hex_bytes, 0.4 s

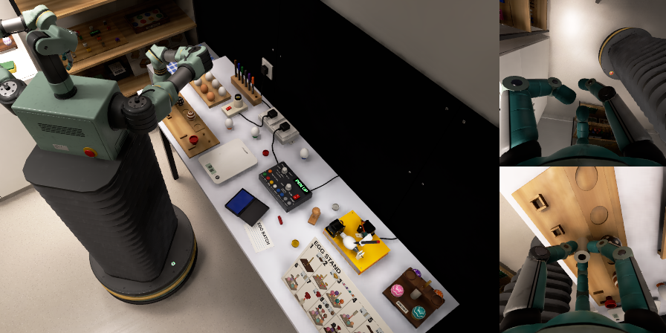R -400 1294 1348, 1 100 0, 94 0 -35, 18, tips 0 -17 146, 14 8 146, -15 9 146. L -794 1095 1321, 0 100 0, 98 0 -19, 10, tips 0 0 147, 16 -10 109, -16 -10 108. Base. Camera 1362, 0 81 58, 100 0 0

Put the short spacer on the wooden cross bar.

7ABCD262C800800800FA1800800800800800800800800800800800800800800800EE4800800800800800800800800800800800800
